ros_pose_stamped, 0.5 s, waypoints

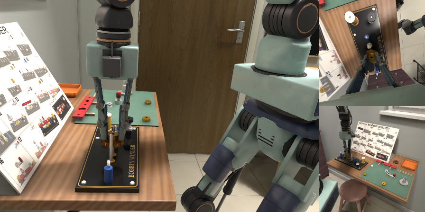R 519 -1 882, 0 0 -100, -92 40 0, 23. Base. Camera 689 492 1137, -46 -81 -35, -88 47 7
pose: {position: {x: 0.5186, y: -0.0013, z: 0.8817}, orientation: {x: 0.548, y: -0.836, z: -0.002, w: 0.000}}
gripper: {position: 0.0228}
base: {forward: 0.0000, left: 0.0000, turn_left: 0.000}

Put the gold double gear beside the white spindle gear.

pose: {position: {x: 0.5186, y: -0.0013, z: 0.8697}, orientation: {x: 0.548, y: -0.837, z: 0.001, w: 0.003}}
gripper: {position: 0.0184}
base: {forward: -0.0001, left: 0.0002, turn_left: 0.000}
